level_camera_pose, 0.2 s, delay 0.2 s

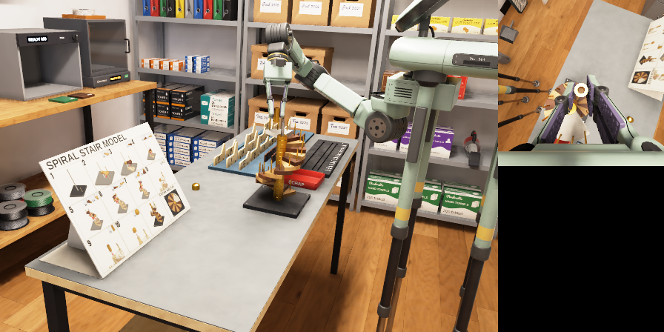R 95 284 1283, 1 87 -50, -100 -1 -2, 19. Base. Camera 604, 1 34 94, 100 -4 0
R524571571501587450400499498019 B500500500

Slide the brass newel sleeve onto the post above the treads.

R531566575501587450400500498000
